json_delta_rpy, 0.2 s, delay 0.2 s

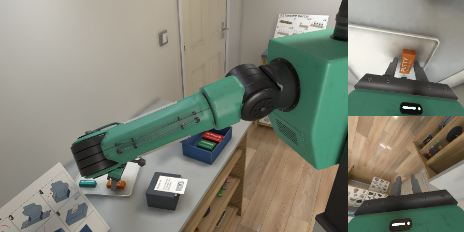R 436 -301 939, 38 0 -92, -1 100 0, 26. L 439 625 840, 13 25 -96, -89 46 0, 46. Base. Camera -440 587 1649, 83 -23 -52, -31 -95 -7

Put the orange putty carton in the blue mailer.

{"left": {"position": {"x": 0.0, "y": 0.4, "z": -0.2}, "grip": 0.22}}
